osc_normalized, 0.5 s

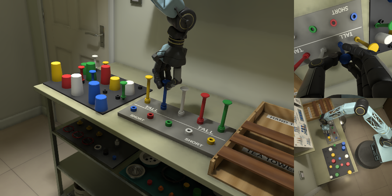R 745 -347 142, 4 16 -99, 17 97 17, 8, tips 0 -13 174, 30 6 174, 0 18 178, -30 6 175. Camera -3 -940 540, 66 61 -44, 70 -71 6

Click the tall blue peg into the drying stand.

[-0.002, 0.000, -0.029, 0.000, 0.000, 0.000, 1.00, 0.000, 0.000, 0.000, 0.000, 0.000, 0.000, 0.000, -0.012, -0.007, 0.000, 0.000, 0.000]
